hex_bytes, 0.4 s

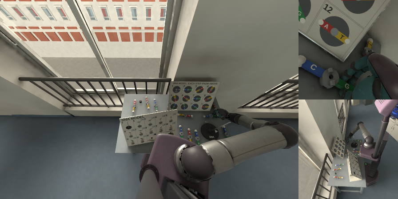R 631 903 353, -9 100 0, -3 0 100, 10, tips 15 34 124, 24 59 126, 6 59 125, -10 40 59, -21 40 54. Base. Camera 922, 0 86 51, 100 0 0

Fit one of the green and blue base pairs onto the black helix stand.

8227FB680800800800FFF8008008008008008008008008008018067F17FC80E7EB800800800
